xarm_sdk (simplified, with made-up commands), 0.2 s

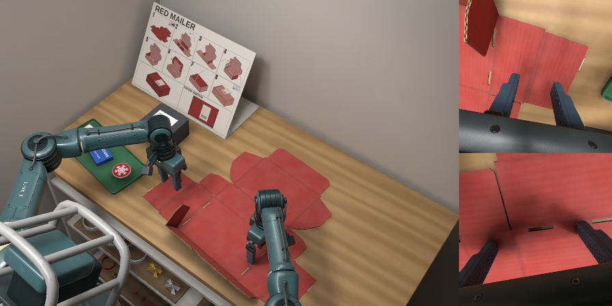R 577 -106 795, 0 0 -100, -100 1 0, 110. L 545 206 860, 0 -10 -99, 5 99 -10, 44. Base. Camera -123 -514 2141, 51 39 -76, 62 -78 1
right.set_servo_cartesian([577.3, -106.4, 794.9, 180.0, 0.0, -90.4])
right.set_gripper_position(847)
left.set_servo_cartesian([545.1, 205.8, 859.6, -174.1, 0.3, 177.0])
left.set_gripper_position(337)
base.move(0.0, 0.0, 0.0)

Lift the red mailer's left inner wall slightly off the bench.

right.set_servo_cartesian([575.5, -105.1, 785.9, 179.5, 0.2, -89.9])
right.set_gripper_position(850)
left.set_servo_cartesian([547.6, 202.4, 873.6, -173.9, 0.3, 177.0])
base.move(0.0, 0.1, 0.0)
